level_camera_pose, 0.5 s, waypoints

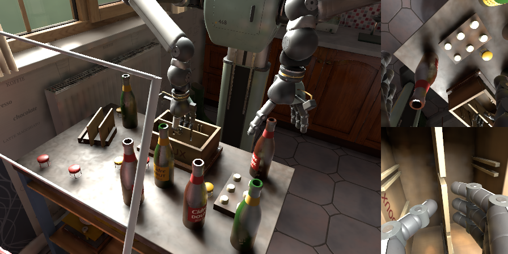R -3 603 853, 7 99 12, 48 -13 86, 18, tips 0 -19 145, 23 17 147, 0 17 147, -23 17 147. L 258 426 629, -1 100 0, -96 -1 -29, 126, tips 0 76 145, 23 -74 147, 0 -74 147, -23 -74 147. Base. Camera 702, 3 57 82, 100 -5 0
R499651463507599512548487586018t500500500i500500500m500500500r500500500 L564607407499600500404499471126t500500500i500500500m500500500r500500500 B500500500

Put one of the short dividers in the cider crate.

R499647464507599512549487586023t500497500i500503500m500503500r500503500
